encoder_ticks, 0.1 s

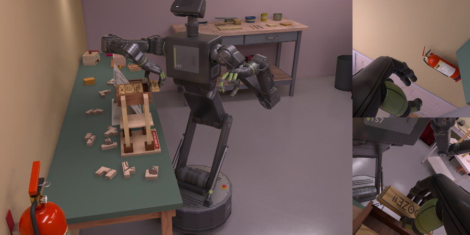R joints 102 26 -89 93 138 -87 -66, 359 -34 336, -8 -8 -99, -72 69 0, 32, tips 15 22 125, 21 70 125, 4 69 125, -13 67 122, -28 65 109. L joints -1 49 47 128 82 -71 -29, 412 389 387, 68 0 -73, -61 55 -57, 33, tips 15 -23 124, 24 -71 125, 6 -71 125, -10 -40 66, -21 -39 59. Torso joints 455. Base. Camera 1683 933 952, -76 -48 -44, -52 85 -3
3213,2348,1031,3102,3620,1059,1293,32,15,22,125,21,70,125,4,69,125,-13,67,122,-28,65,109,2041,2611,2580,3508,2984,1241,1722,33,15,-23,124,24,-71,125,6,-71,125,-10,-40,66,-21,-39,59,455,0,0,2048

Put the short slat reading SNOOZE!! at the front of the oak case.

3211,2347,1028,3097,3613,1052,1283,18,15,35,122,21,63,124,4,68,124,-13,64,121,-28,66,109,2041,2611,2581,3508,2984,1241,1722,33,15,-23,124,24,-72,125,6,-71,125,-10,-40,66,-21,-39,59,455,0,0,2048
